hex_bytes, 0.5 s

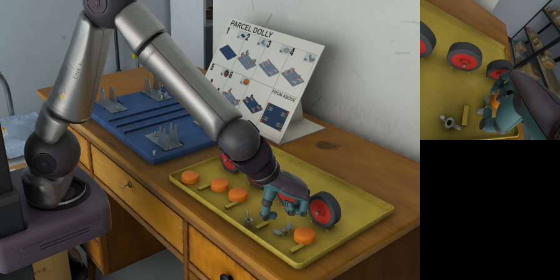R 157 624 893, -1 100 0, 95 1 30, 17, tips 16 23 107, 17 67 108, 6 43 74, -10 40 66, -22 39 60. Base. Camera 661, 0 44 90, 100 0 0

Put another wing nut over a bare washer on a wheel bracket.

80880080D800800800DE48098327FB8097EF7F4800800800800800800800800800800800800
